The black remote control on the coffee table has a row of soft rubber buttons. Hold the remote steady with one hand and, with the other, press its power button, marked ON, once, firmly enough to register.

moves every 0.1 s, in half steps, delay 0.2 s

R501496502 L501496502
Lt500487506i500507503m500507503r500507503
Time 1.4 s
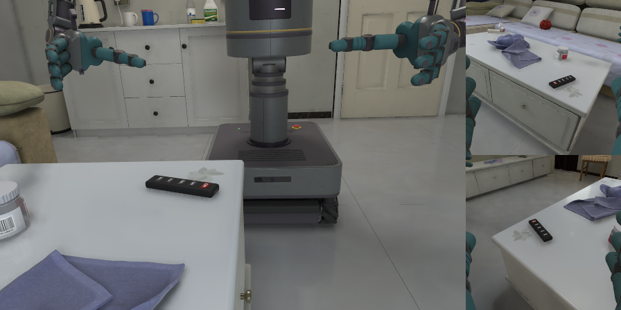C520 R404523495563520425423499436202t500381732i537616735m500616735r463616735e368403602 L583518456413508451450490586202t500620732i537383734m500383734r463383734e682415549

Lt500440517i500522509m500522509r500522509
Lt500389511i500571516m500571516r500571516
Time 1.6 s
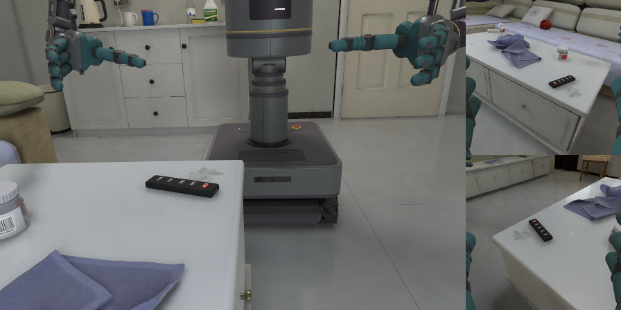C520 R404523495563520425423500436202t500381732i537616735m500616735r463616735e368403602 L583518456413508451450490586202t500620732i537383734m500383734r463383734e682415549

Lt500354483i500586512m500586512r500586512
Lt500373462i500578502m500578502r500578502
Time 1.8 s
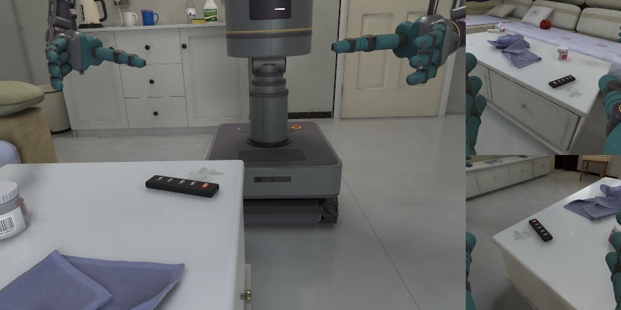C520 R404523495563520425423500436202t500381732i537616735m500616735r463616735e368403602 L583518456413508451450490586161t500587744i537398741m500398741r463398741e682414549

L503498501t500420463i500541498m500541498r500541498
Lt500459474i500512499m500508500r500512499
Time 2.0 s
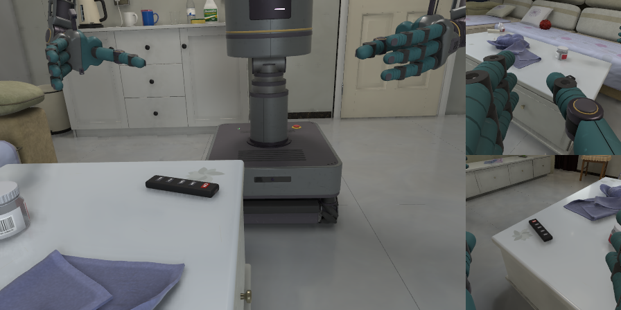C520 R404523495563520425423500436202t500381732i537616735m500616735r463616735e368403602 L583518456413508451450490586009t500496741i537458752m500458752r463458752e682414549

Lt500474483i500502499m500520497r500502499
Lt500485487i500507486m500540484r500507486
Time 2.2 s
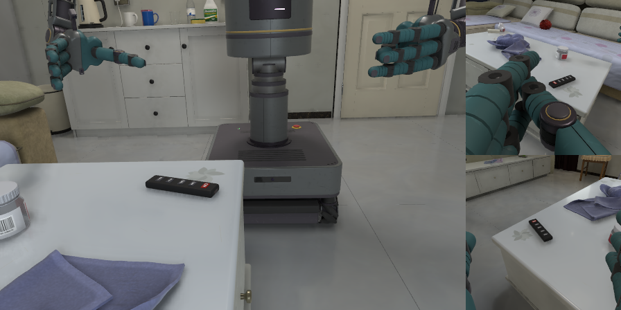C520 R404523495563520425423500436202t500381732i537616735m500616735r463616735e368403602 L583518456413508451450490586000t500473732i537483749m500453753r463483749e682414549

Lt500511499i500508459m500539456r500508459
Lt500529501i500496434m500531432r500496434
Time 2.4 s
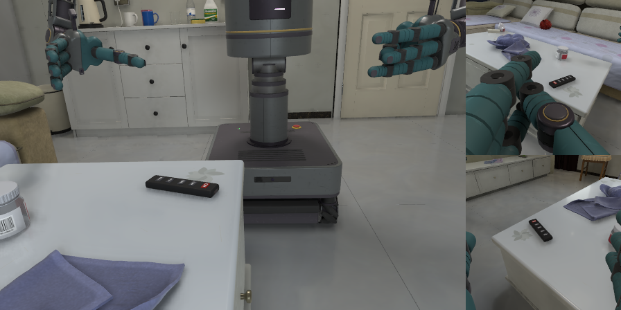C520 R404523495563520425423500436202t500381732i537616735m500616735r463616735e368403602 L583518456413508451450490586000t500470731i537485748m500451752r463485748e682415549

Lt500532503i500491447m500526436r500491447
Lt500534510i500487470m500531448r500487470
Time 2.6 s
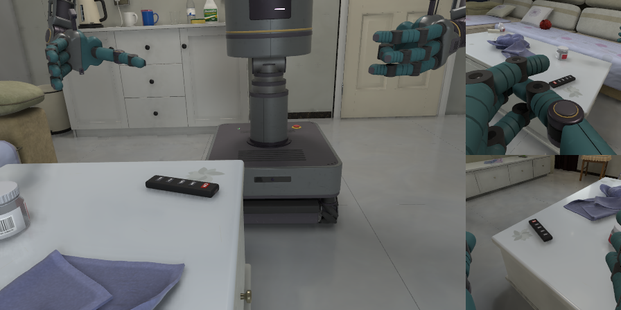C520 R404523495563520425423500436202t500381732i537616735m500616735r463616735e368403602 L583518456413508451450490586000t500468724i537497719m500453738r463497719e682415549

Lt500515503m500511476
Lt500508501i500495495m500499494r500495495
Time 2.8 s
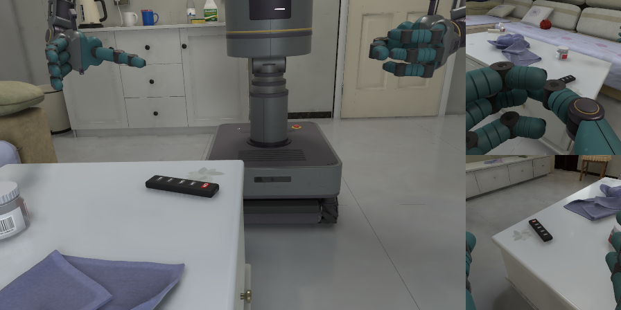C520 R404523495563520425423500436202t500381732i537616735m500616735r463616735e368403602 L583518456413508451450490586000t500492728i537489680m500476691r463489680e682415549

Lt500503502m500499494
Ri500504499r500504499 Lm500501494
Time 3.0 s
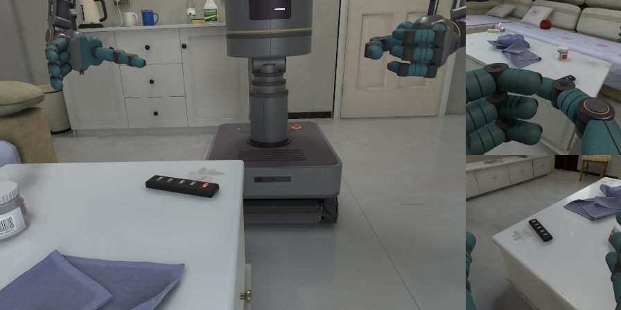C520 R404523495563520425423500436202t500381732i537616735m500616735r463616735e368403602 L583518456413508451450490586000t500500729i537484675m500479681r463484675e682415549

Ri500517493r500517493 Lm500502496
Ri500527487r500527487 Lt500499501
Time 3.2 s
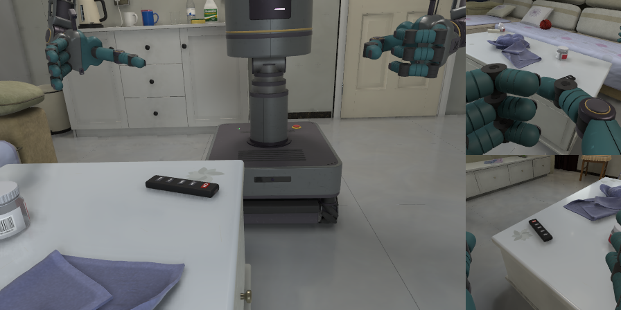C520 R404523495563520425423500436202t500381732i537617735m500616735r463617735e368403602 L583518456413508451450490586000t500502730i537483673m500479676r463483673e682415549

Ri500531483r500531483
Ri500522486r500522486 Lt500498500m500501499
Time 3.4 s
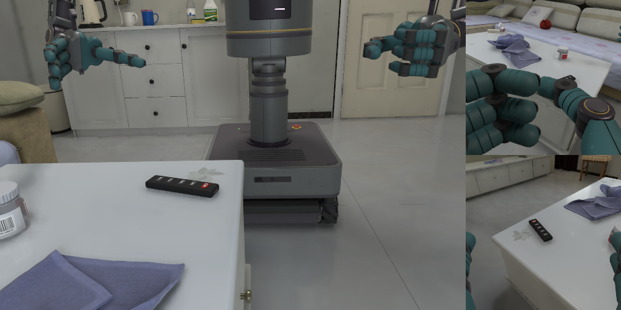C520 R404523495563520425423500436202t500381732i537628731m500616735r463628731e368403602 L583518456413508451450490586000t500502731i537483673m500480674r463483673e682415549

Ri500520485r500520485
Ri500513489r500513489 Lt500499500
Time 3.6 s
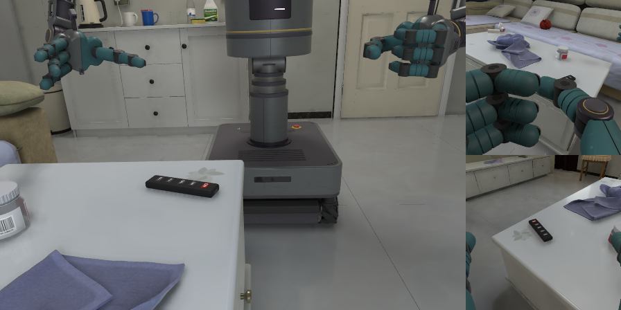C520 R404523495563520425423500436202t500381732i537644722m500616735r463644722e368403602 L583518456413508451450490586000t500502732i537483673m500481674r463483673e682415549

Lt500499501m500501500
Rt500501500
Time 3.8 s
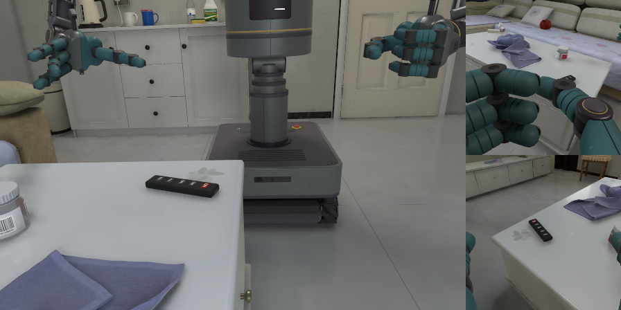C520 R404523495563520425423500436202t500381732i537656714m500616735r463656714e368403602 L583518456413508451450490586000t500501731i537483673m500481674r463483673e682415549

R508496493501498502500t500506500m500494500 L489498498503500503500
R516496480503494501500t500511500m500489500 L470498492510498505500
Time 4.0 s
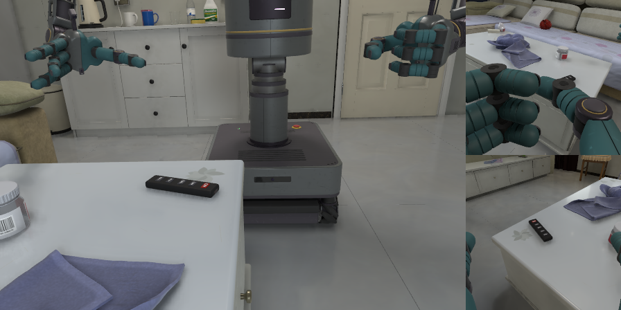C520 R404523495563520425423500436202t500381732i537660710m500616735r463660710e368403602 L583518456413508451450490586000t500501732i537483673m500482673r463483673e682415549

R527498463507488502500t500511500m500489500 L446500485519498506500
R535500450510484505500t500509499m500489499 L428504481528496507500
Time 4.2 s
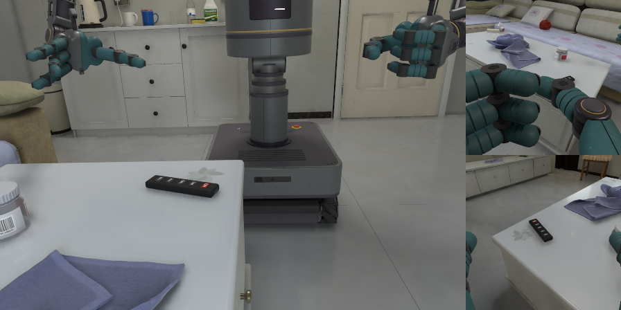C520 R405522493564521426424499435199t500385732i537659711m500612735r463659711e368403602 L581519455413508451450487586000t500500732i537482673m500482674r463482673e681415548

R539502442513484506500t500507499m500489499 L419506480532496508500
R541504441513484508500t500506500m500489500 L421510479534494507500
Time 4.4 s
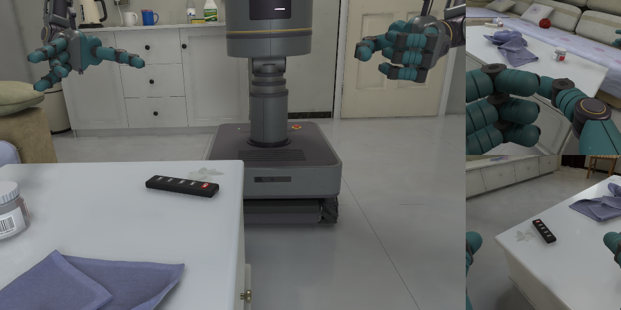C520 R408523489567523430428501431183t500392732i537659711m500604735r463659711e368403597 L575519453413509451450479584000t500500732i537482673m500482674r463482673e680415546

R542504443512484511500t500507500m500488500 L423512480535494505500
R542506443511484513500t500508500m500487500 L426514483534494501500
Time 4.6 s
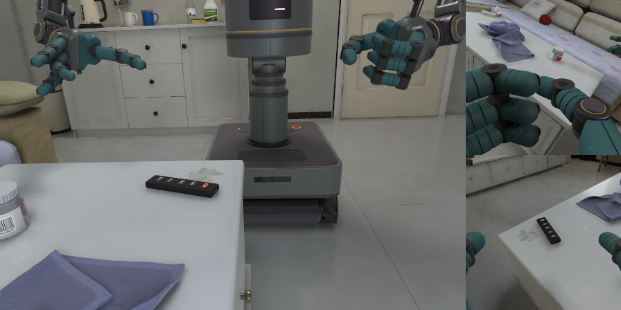C520 R412524484570526434431503428174t500396732i537659711m500598734r463659711e369401588 L568520451414512451450470581000t500500732i537482673m500482674r463482673e677415542

R539508442512486515500t500508500m500488500 L428514483534494499500
R541512441513486514500t500508500m500488500 L431518484535492498500
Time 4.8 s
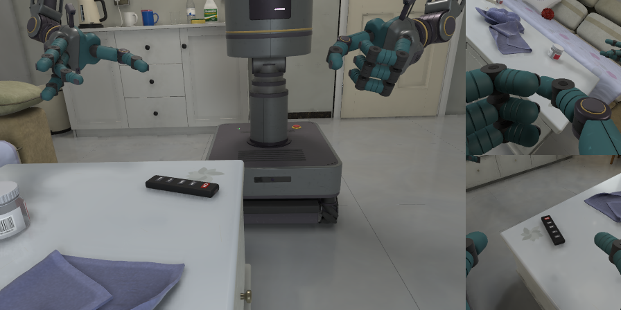C520 R416525478573532440436504424163t500399732i537659711m500591735r463659711e372399579 L559522448415516451449458575000t500500732i537482673m500482674r463482673e674414537

R540514444514488516500t500508500m500488500 L433518483535492496500
R540518444512488517500t500509500m500488500 L435520484534492494500
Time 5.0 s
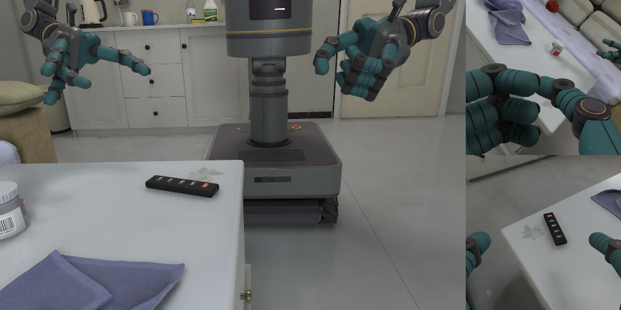C520 R422527470575539447441505419147t500405732i537659711m500581734r463659711e374397571 L549525445416524452447446565000t500500732i537482673m500482674r463482673e670413533

R540520446511490519500t500510499m500488500 L435520484533492493500
R541524448509490520500t500510499m500488500 L437522484533492493500
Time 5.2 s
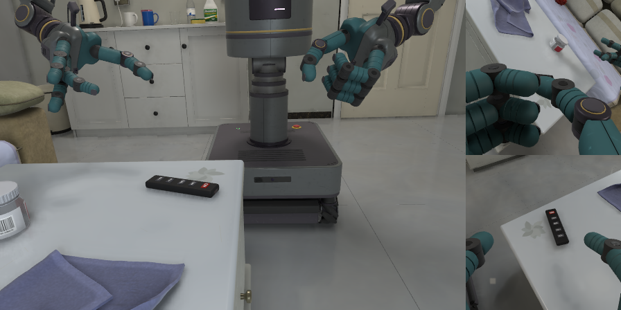C520 R425529466576544452444506417138t500409732i537659711m500575734r463659711e378395562 L544527444417529452445440558000t500500732i537482673m500482674r463482673e667412529

R539524448510490522500t500510500m500488500 L439520483533492491500
R537528449510492522500t500511500m500488500 L442522484532492489500e445482451
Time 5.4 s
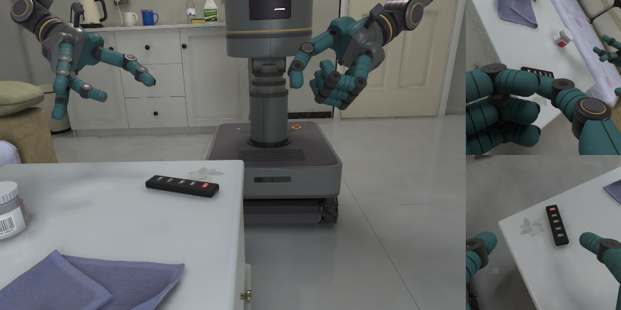C520 R430533458575552459448506415122t500416732i537659711m500566734r463659711e383394553 L534531441420539455442433546000t500500732i537482673m500482674r463482673e662411524

R538530451510492522500t500511500m500495500 L443524484532490489500e438484450
R537534455510492524500t500510500m500495500 L443524484531490487500e435492453
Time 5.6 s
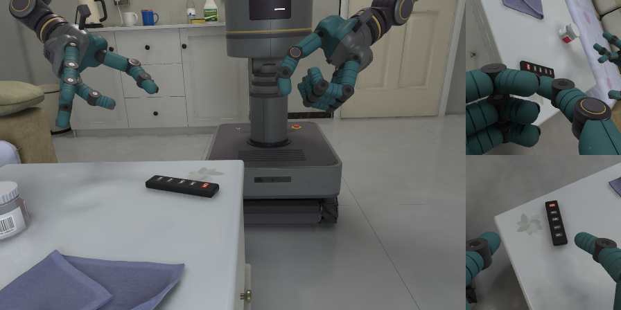C520 R433536454573557462451506413112t500420732i537659711m500560734r463659711e388392546 L529533440421544457440430538000t500500732i537482673m500482674r463482673e657410519

R536538458509492525500t500511500 L443526484531490487500e428488453
R537540460507494525500t500512500 L443526484531488485500e411476444
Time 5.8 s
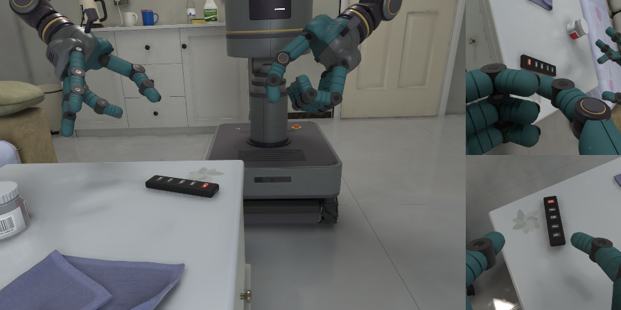C520 R438541447569565468454506412098t500428732i537659711m500554734r463659711e394392538 L521538437425554461435428524000t500500732i537482673m500482674r463482673e650408514

R532544465505494526500t500512500 L445530483529486486500
R531546468505494528500t500501500m500497500 L445532483529486486500
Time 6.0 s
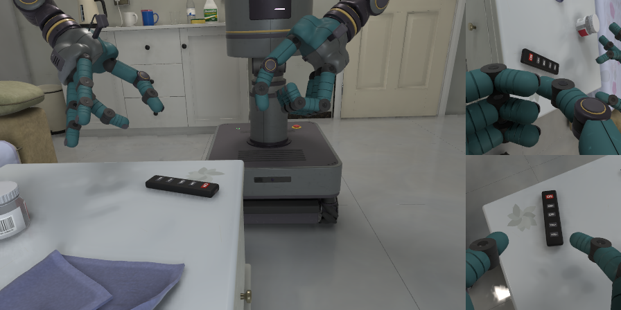C520 R441544444566570472456506411092t500432732i537659711m500553734r463659711e400392530 L517540436428560465432428516000t500500732i537482673m500482674r463482673e643406508

R531550472505494528500t500502500i500503497m500493499r500503497 L448534480527484486500
R530552477505494526500t500504500i500505495m500501500r500505495 L447536482527482486500
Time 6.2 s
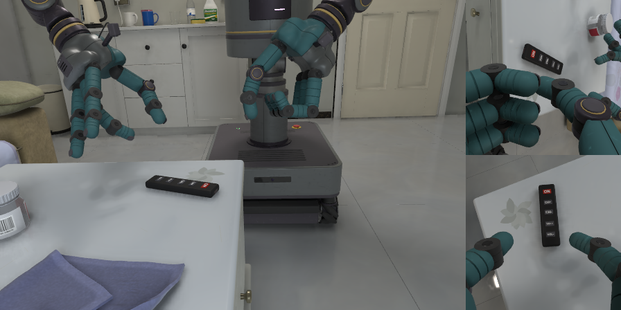C520 R444550440560576475458504410084t500439732i537659711m500552735r463659711e407392524 L510544435433567469428430504000t500500732i537482673m500482673r463482673e634405503

R524550483504496524500t500504500i500505495m500498500r500505495 L454538482523482488500
R518542490502498523500t500507499i500502498m500494499r500502498 L462534483519484489500
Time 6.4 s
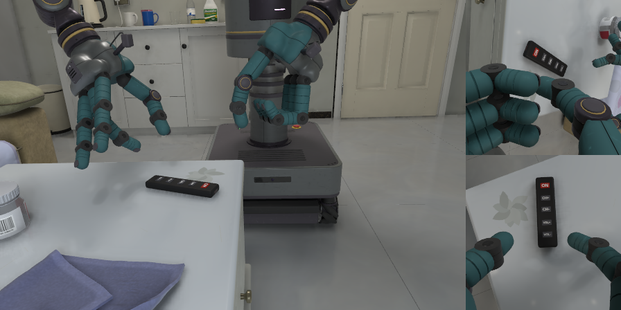C520 R448558436552583480460502408080t500440732i537658712m500548734r463658712e415393518 L503550432439575474425435489000t500500732i537482673m500482673r463482673e625406500

R513530493500498519500t500503500i500504496m500502500r500504496 L473526488512486492500
R510522499500498513500i500504496r500504496 L479518495506490494500
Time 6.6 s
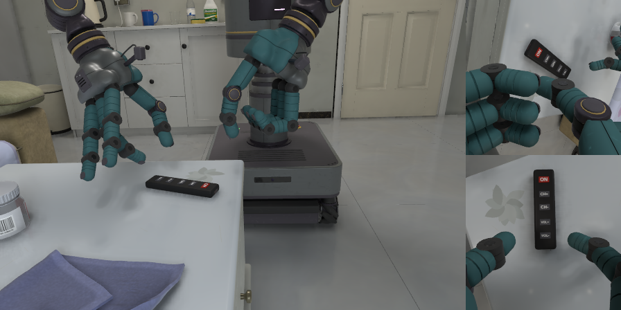C520 R449563435547586482462501408078t500443732i537658712m500550734r463658712e422396514 L499553431443579477424439481000t500500732i537482673m500482673r463482673e616408497

R506512500501498508500i500504496r500504496 L490510497503494497500
Ri500504496r500504496 L500504500501496497500
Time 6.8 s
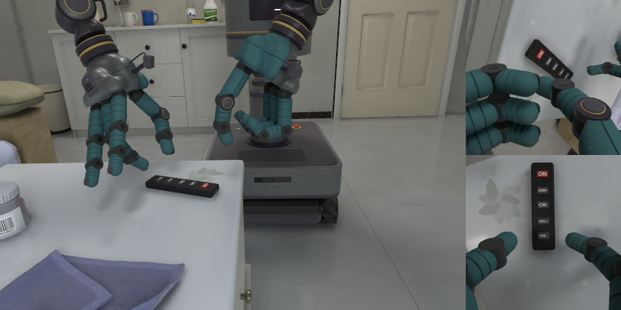C520 R450567433541590482462499407074t500446731i537655714m500548734r463655714e426396511 L495558429447582480423443472000t500500732i537482673m500482673r463482673e609410496

L503498501
R501494502r500507494
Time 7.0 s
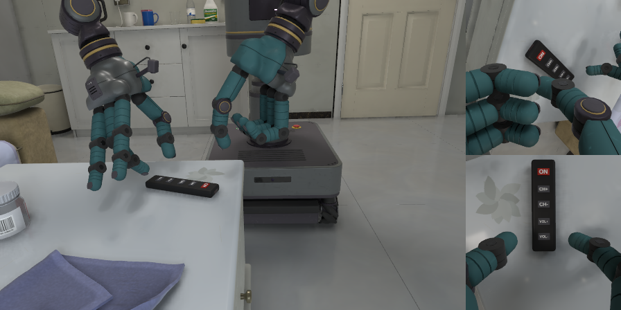C520 R451569433539591483463498407077t500446732i537654716m500551734r463653716e429397510 L494559429448583480423444469000t500500732i537482673m500482673r463482673e606410495

Ri500508494
R503496501
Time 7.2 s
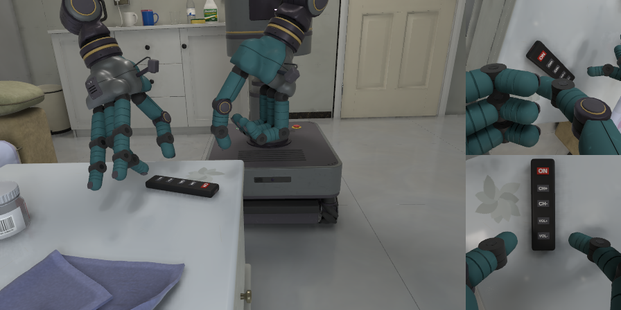C520 R451569433539591483463498407077t500446732i537652717m500551734r463652717e429397510 L494559429448583479423444469000t500500732i537482673m500482673r463482673e604409495

Ri500506495r500505496
R503494503i500506494 L501492502
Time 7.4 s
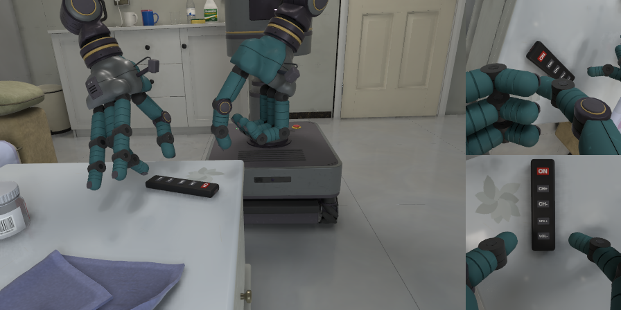C520 R451569433539591483463498407077t500446732i537655715m500551734r463654715e429397510 L495559429448583479423444469000t500500732i537482673m500482673r463482673e604409495

Ri500506494r500506494
Ri500506494r500506494
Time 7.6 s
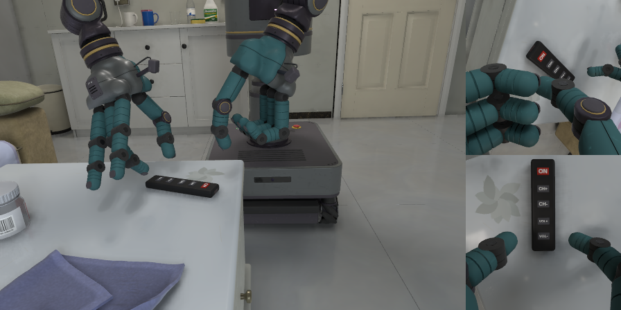C520 R451569433539591483463498407077t500446732i537657713m500551734r463656714e429397510 L494559429448583479423444469000t500500732i537482673m500482673r463482673e604409495

Ri500507494r500506494
Rr500507494
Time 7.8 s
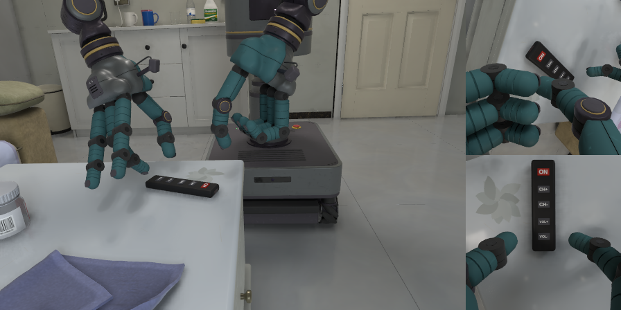C520 R451569434538591483463498407077t500446732i537656714m500551734r463657713e429396510 L494559429448583479423444469000t500500732i537482673m500482673r463482673e604408494

R501498502
R503510501i500505495r500506494
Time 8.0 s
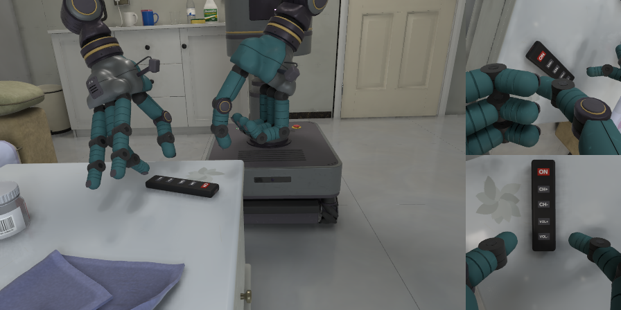C520 R451569434539591483463498407077t500446732i537657713m500551734r463656713e429396510 L494559429448583479423444469000t500500732i537482673m500482673r463482673e604408495

R504522499t500503500m500498500r500504496
R504530499t500505500i500503497m500496500
